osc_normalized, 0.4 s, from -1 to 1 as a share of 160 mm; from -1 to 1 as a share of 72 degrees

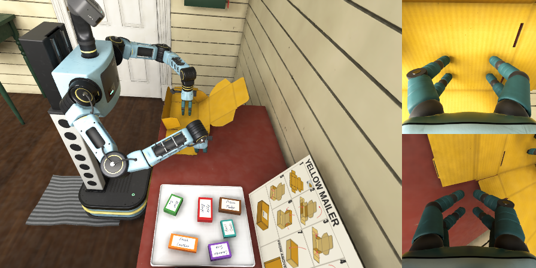R 544 -182 836, 15 53 -84, -1 85 53, 14, tips 18 -15 131, 19 15 131, -19 15 131, -19 -15 131. L 458 121 796, 0 0 -100, -1 100 0, 67, tips 19 43 131, 19 -41 130, -19 -41 130, -19 42 131. Base. Camera 485 -902 1594, 5 72 -69, 100 1 8

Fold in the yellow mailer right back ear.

[0.000, 0.000, 0.000, 0.000, 0.000, 0.000, 0.75, 0.000, 0.000, 0.000, 0.000, 0.000, 0.000, 0.000, 0.000, 0.000, 0.000, 0.000, 0.000, -0.007, 0.000, 0.000, 0.000, 0.000, -0.026, -0.25, 0.000, 0.000, 0.000, 0.000, 0.000, 0.000, 0.000, 0.000, 0.000, 0.000, 0.000, 0.000, 0.033, -0.095, 0.025]
